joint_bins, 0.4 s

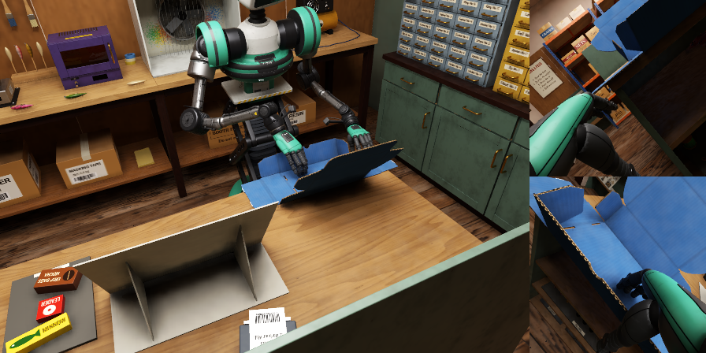R joints 33 28 -40 112 21 -76 28, 505 -68 814, 3 0 -100, 94 33 3, 85, tips 15 -1 126, 21 99 126, 4 99 124, -13 99 122, -28 99 105. L joints -22 12 9 113 64 -20 -53, 445 254 727, 56 -13 -82, -80 19 -57, 96, tips 15 12 123, 21 -105 125, 4 -107 126, -12 -106 121, -28 -104 102. Torso joints 230. Base. Camera 1532 -554 1584, -77 28 -58, 38 92 -6

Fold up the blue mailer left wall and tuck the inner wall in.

131 126 128 124 128 129 127 74 129 149 125 127 117 128 128 123 127 128 124 128 128 124 129 128 128 128 128 128 128 128 255 128 128 128 128 128 128 128 128 128 128 128 128 128 128 128 128 128 128 128
